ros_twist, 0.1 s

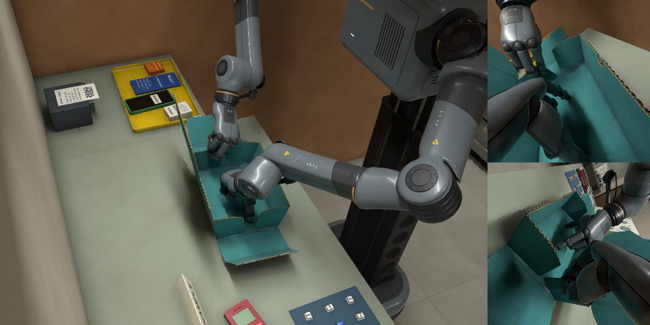R 467 -106 63, 46 -6 -89, 13 99 0, 0, tips 16 39 123, 24 52 125, 6 51 122, -14 43 56. L 455 30 15, 0 -1 -100, -4 100 -2, 69, tips 16 13 121, 29 -102 125, 6 -44 75, -13 -40 67. Base. Camera 837 775 979, -33 -63 -70, -91 42 5

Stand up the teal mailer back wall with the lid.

right_twist: {linear: {x: -0.014, y: 0.012, z: -0.025}, angular: {x: 0.03, y: -0.09, z: -0.02}}
right_gripper: {position: 0.000}
right_thumb: {thumb_x: 0.000, thumb_y: 0.000, thumb_z: 0.000}
right_index: {index_x: 0.000, index_y: 0.000, index_z: 0.000}
right_middle: {middle_x: 0.000, middle_y: 0.000, middle_z: 0.000}
right_ring: {ring_x: 0.000, ring_y: 0.000, ring_z: 0.000}
left_twist: {linear: {x: 0.000, y: 0.000, z: 0.000}, angular: {x: 0.00, y: 0.00, z: 0.00}}
left_gripper: {position: 0.054}
left_thumb: {thumb_x: 0.000, thumb_y: 0.000, thumb_z: 0.000}
left_index: {index_x: 0.000, index_y: 0.000, index_z: 0.000}
left_middle: {middle_x: 0.000, middle_y: 0.000, middle_z: 0.000}
left_ring: {ring_x: 0.000, ring_y: 0.000, ring_z: 0.000}
cmd_vel: {linear: {x: 0.000, y: 0.000}, angular: {z: 0.00}}
